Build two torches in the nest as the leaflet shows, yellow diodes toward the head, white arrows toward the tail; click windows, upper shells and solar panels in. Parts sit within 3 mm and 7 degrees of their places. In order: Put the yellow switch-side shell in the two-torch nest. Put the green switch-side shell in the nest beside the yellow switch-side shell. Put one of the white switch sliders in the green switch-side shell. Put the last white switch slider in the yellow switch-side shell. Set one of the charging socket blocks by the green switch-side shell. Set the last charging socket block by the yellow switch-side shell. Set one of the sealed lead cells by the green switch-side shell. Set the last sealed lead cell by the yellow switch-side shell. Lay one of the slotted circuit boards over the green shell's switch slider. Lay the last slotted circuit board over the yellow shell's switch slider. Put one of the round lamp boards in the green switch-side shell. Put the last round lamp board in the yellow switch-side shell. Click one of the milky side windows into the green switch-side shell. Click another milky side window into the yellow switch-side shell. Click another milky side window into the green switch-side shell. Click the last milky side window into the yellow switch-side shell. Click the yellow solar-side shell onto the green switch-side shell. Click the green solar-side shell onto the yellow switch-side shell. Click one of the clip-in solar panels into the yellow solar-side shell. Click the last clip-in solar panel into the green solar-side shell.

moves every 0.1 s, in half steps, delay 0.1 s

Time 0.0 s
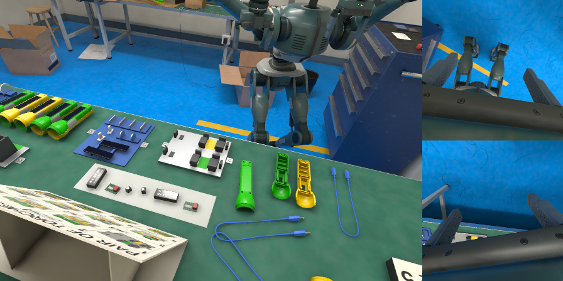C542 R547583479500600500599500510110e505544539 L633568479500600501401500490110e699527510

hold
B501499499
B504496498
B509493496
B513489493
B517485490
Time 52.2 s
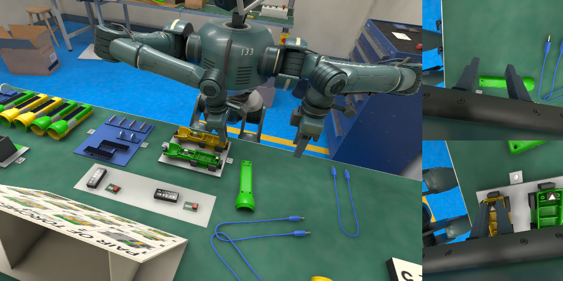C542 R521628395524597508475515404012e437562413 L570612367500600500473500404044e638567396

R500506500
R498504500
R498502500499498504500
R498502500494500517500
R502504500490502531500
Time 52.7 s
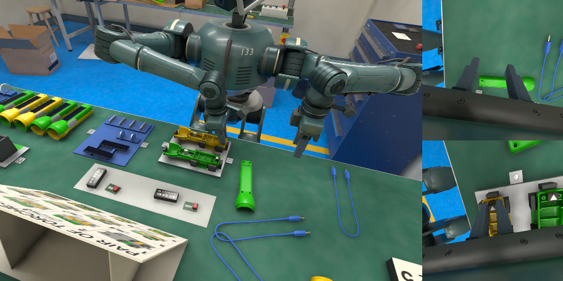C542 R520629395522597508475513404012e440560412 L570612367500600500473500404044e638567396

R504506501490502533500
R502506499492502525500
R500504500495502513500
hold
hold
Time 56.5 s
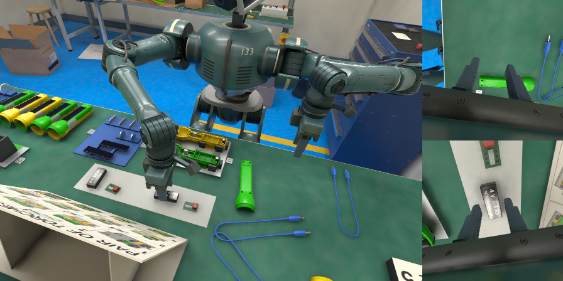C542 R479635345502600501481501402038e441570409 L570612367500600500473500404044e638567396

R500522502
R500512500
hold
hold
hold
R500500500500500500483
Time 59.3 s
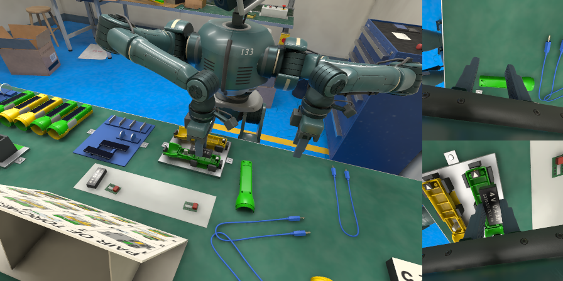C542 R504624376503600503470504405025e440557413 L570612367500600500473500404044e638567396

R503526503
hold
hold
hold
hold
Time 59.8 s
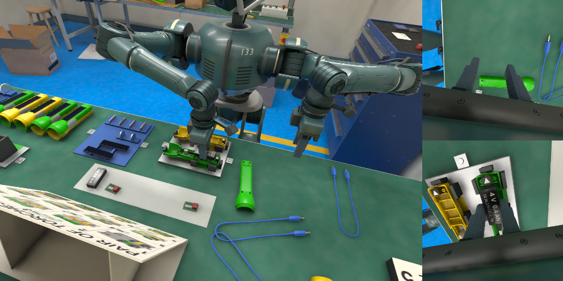C542 R505628377507599508470510405025e439560413 L570612367500600500473500404044e638567396

R496502501497502489500
R494502500495502478500
R494502500496500483500
hold
R502502500500500500500
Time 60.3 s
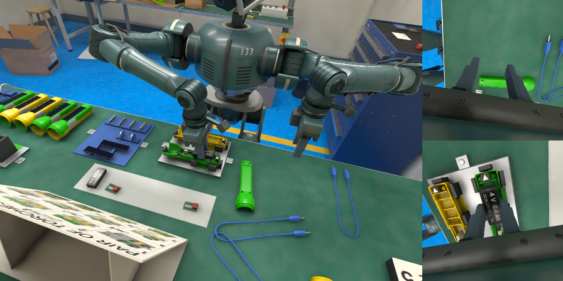C542 R504628377518598505471510405025e433563415 L570612367500600500473500404044e638567396

hold
hold
R502506500
R502510500
R502512500
hold
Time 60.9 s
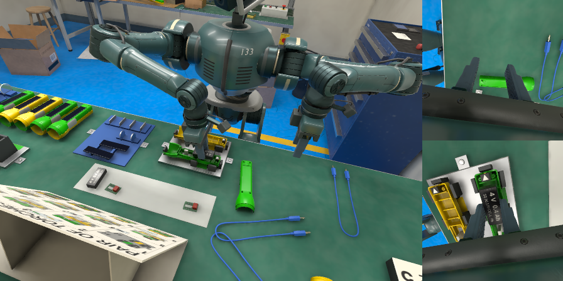C542 R504628377517598505470510405025e433563415 L570612367500600500473500404044e638567396

R500510500
R498510500500500500500
R498510500495500503500
R498512500492500508500
R500514502492500508500
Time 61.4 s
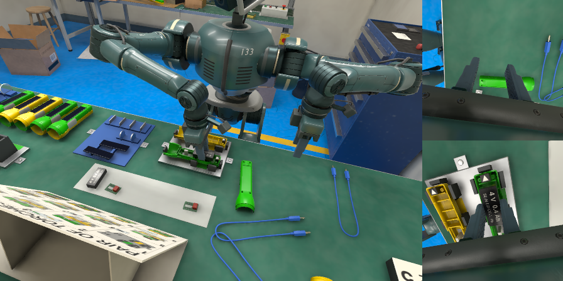C542 R504629377515599502470507405025e434562415 L570612367500600500473500404044e638567396

R500516502493500504500
hold
R498514501500500502500
hold
hold
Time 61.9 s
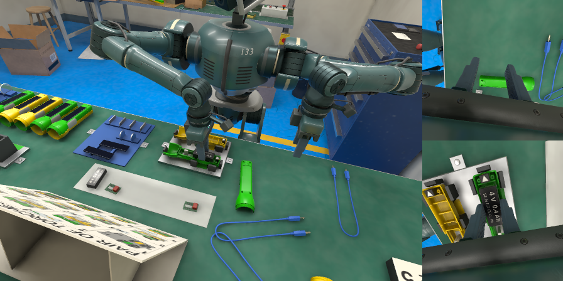C542 R504630377512599497470501405025e434560415 L570612367500600500473500404044e638567396

R498508501
R498504501502498500500
R496502501
hold
hold
R500504498
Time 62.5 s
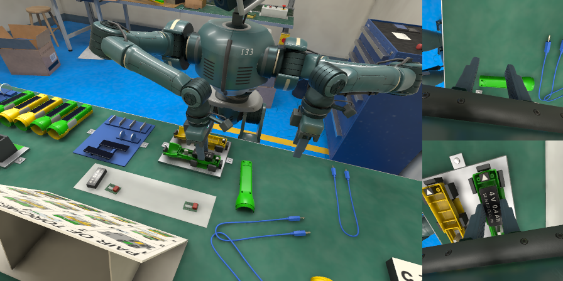C542 R504629377512599498471501404025e434561416 L570612367500600500473500404044e638567396

hold
R502504499
R504504501
R503504503
R501502504
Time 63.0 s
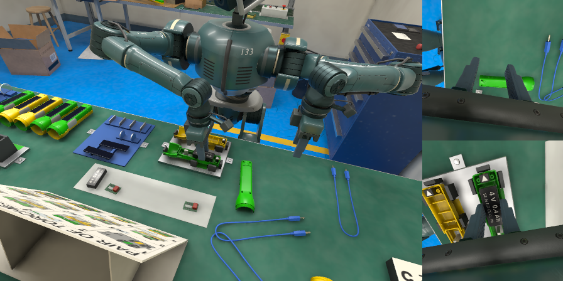C542 R504629377512599498470501404025e434561415 L570612367500600500473500404044e638567396

R497502505
R496502501
R496502499
R499502496
hold
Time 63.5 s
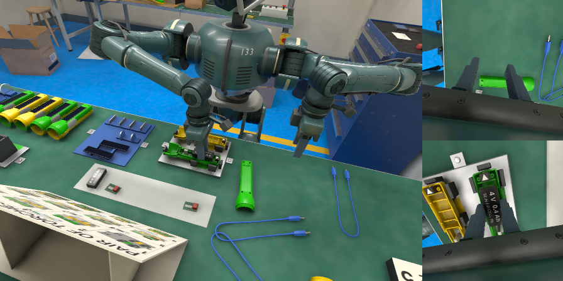C542 R503630377512599498471502404025e434561415 L570612367500600500473500404044e638567396

R502504499
hold
R502504500
hold
hold
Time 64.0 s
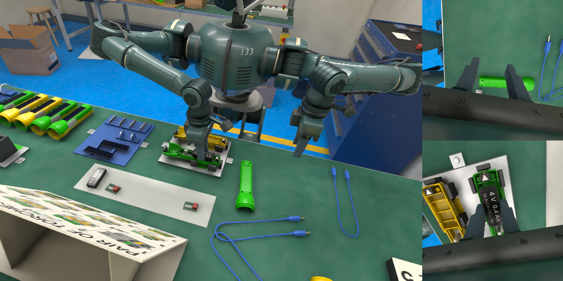C542 R503630377511599498471502404025e434561415 L570612367500600500473500404044e638567396

R502498500508500492500
R502492500514500487500
R500492498511500490500
hold
hold
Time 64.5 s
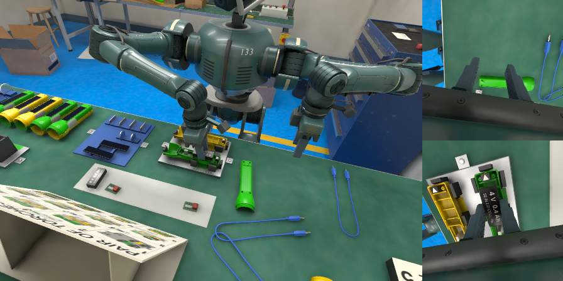C542 R504628377518598505471510405025e433563415 L570612367500600500473500404044e638567396

hold
hold
R495502503501500504500
R493506504502500509500
R495508503
R498506500501500504500
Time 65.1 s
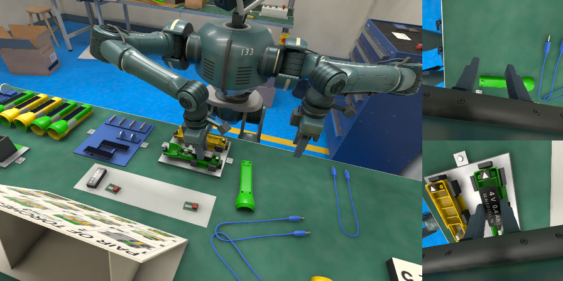C542 R503629377514599506471510405025e434563415 L570612367500600500473500404044e638567396

R498506500
R496506499
R496508499495500503500
R498508500490500506500
R500512502490500508500
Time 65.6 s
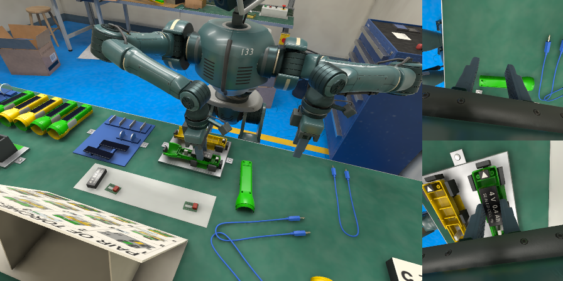C542 R503630377510599503471505405025e435561415 L570612367500600500473500404044e638567396

R500514502492500506500
R500514500
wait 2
R498508500
R498504500
R498502500500500498500e497494503
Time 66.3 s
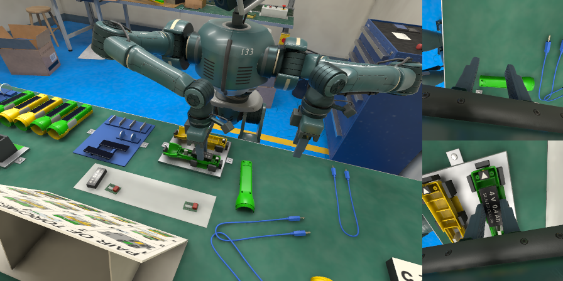C542 R503630377507600499470501404025e435560415 L570612367500600500473500404044e638567396

R496502501
R498504500
hold
R500504498
R502504499
R504504499
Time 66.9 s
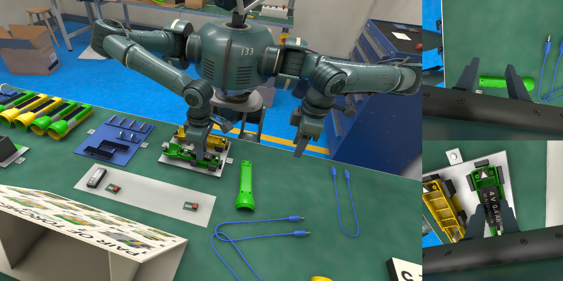C542 R502630377508600499470501404025e435559415 L570612367500600500473500404044e638567396

R504502501
R501502504
R497502503
hold
R496504499
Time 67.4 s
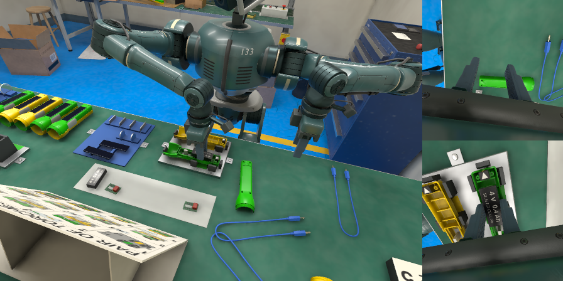C542 R503630377508600499470501404025e435559415 L570612367500600500473500404044e638567396

R497504497
R499504496
R500504498
R502506500
hold
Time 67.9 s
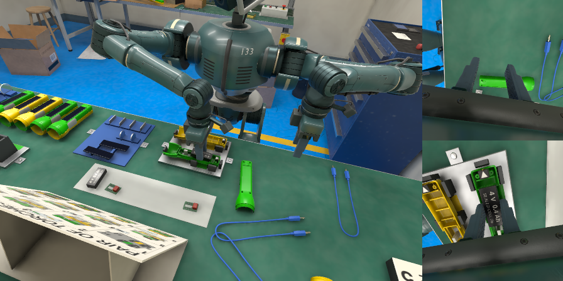C542 R502630377508600499470501404025e435559415 L570612367500600500473500404044e638567396

hold
hold
R502498500
R502492500502500499500
R500490500508500494500
R500494500513500489500
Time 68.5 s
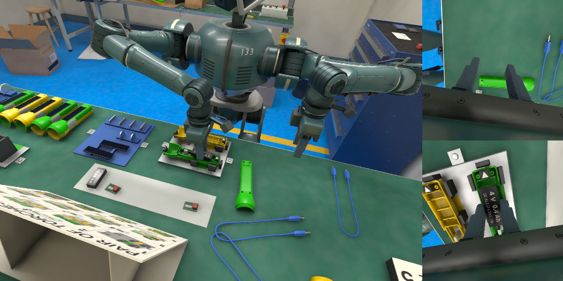C542 R503629377508600501471503404025e435559415 L570612367500600500473500404044e638567396

R500498500511500490500
hold
hold
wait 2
R509498498499498496500
R516498496498498493500
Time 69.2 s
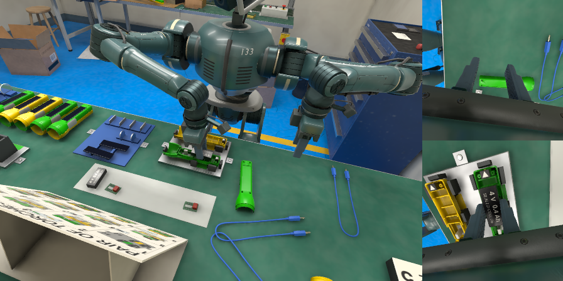C542 R503629377514599506471510405025e434562415 L570612367500600500473500404044e638567396

R511498497499500496500
hold
R500500498
hold
hold
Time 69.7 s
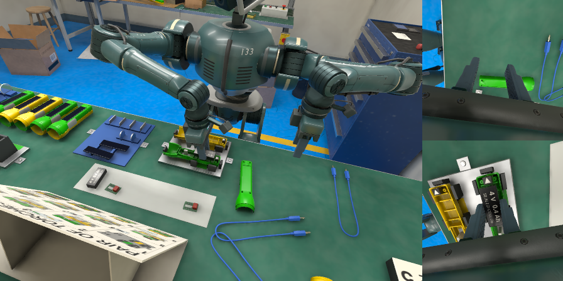C542 R505628376517598506472510405025e434563415 L570612367500600500473500404044e638567396

hold
R500502502500500498500
R500506502
R500506500
R500506500
R498504500
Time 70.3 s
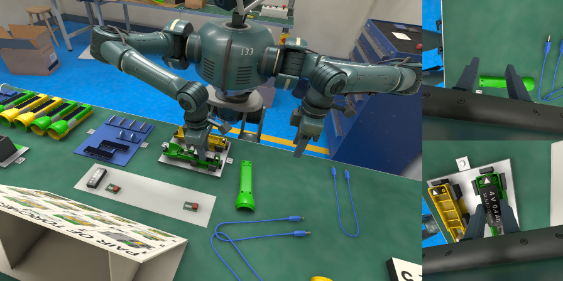C542 R505629377518598506472511405025e434563415 L570612367500600500473500404044e638567396

R496502499498500500500
R498502500493500504500
R500504500490500508500
R500508500492500508500
R500508500492500506500
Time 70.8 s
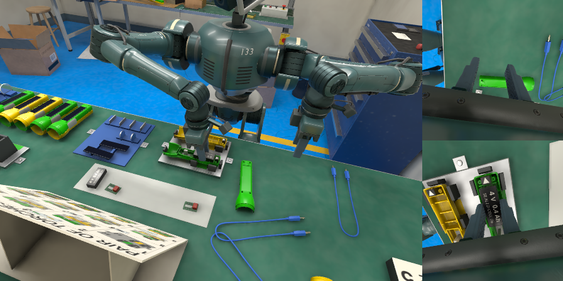C542 R504630376514599501472505404025e434562415 L570612367500600500473500404044e638567396

hold
R500506502
hold
hold
R500504502
R500502502
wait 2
R500502500502500500514
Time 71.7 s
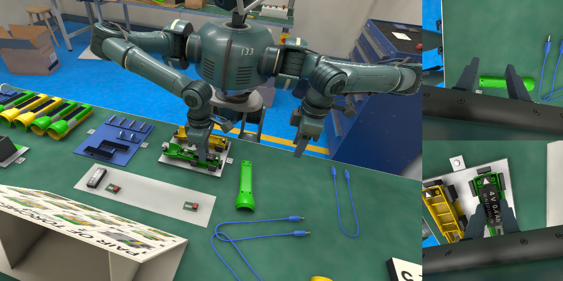C542 R504631377513599498471501404025e434561415 L570612367500600500473500404044e638567396

hold
R500502500
hold
R500488500500500506500
R498466500501502515500
